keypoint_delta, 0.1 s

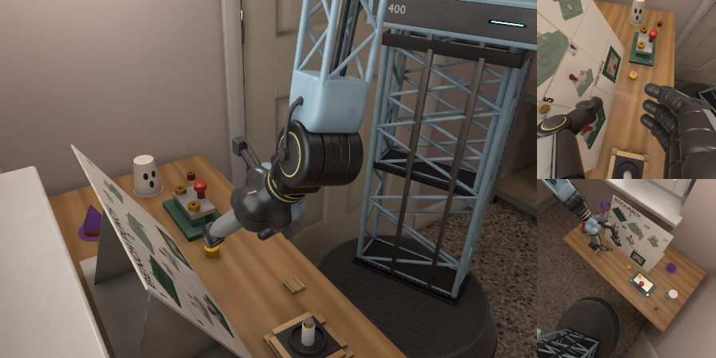R -52 502 648, -40 78 49, 77 0 64, 68, tips 0 -53 176, 30 38 178, 0 38 178, -30 37 178. Base. Camera 1392, 0 53 85, 100 1 0

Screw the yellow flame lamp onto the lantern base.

R456499534550526511546522466t500511500i500495500m500495500r500495500 B500500500
